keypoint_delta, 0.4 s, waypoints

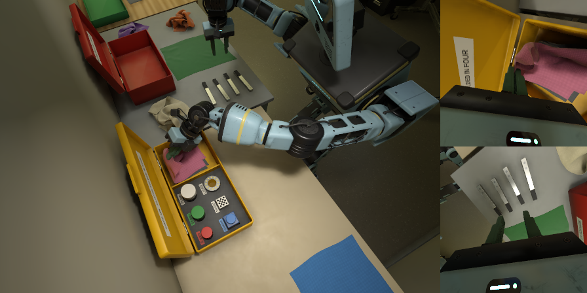R -30 648 811, 1 100 0, -98 1 -20, 40. L -209 732 373, -61 72 -33, 63 69 35, 2. Base. Camera 1651, -4 87 49, 100 5 0

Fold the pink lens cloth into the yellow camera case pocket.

R500500500 L519502513507505504511513507
